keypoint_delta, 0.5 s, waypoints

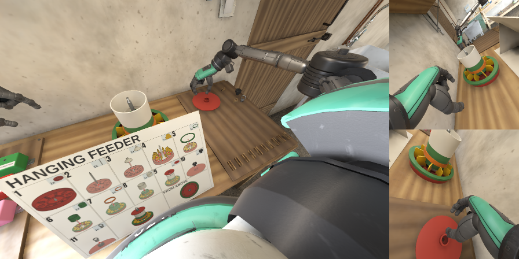R 46 413 552, -2 100 -1, -100 -2 -1, 40, tips 15 19 124, 24 74 125, 6 74 125, -10 40 66, -22 39 60. L -476 280 256, 24 95 22, -70 33 -63, 39, tips 15 -10 125, 15 -84 126, 6 -44 75, -10 -40 66, -22 -39 60. Base. Head -31 50. Camera 518, 2 80 60, 100 -3 0

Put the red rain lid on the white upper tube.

R537536529493500501502499501t500501500i500500500m500500500r500500500l500500500 L500500500503499503496502498t500500500i500500500m500500499r500500500l500500500 B500500500
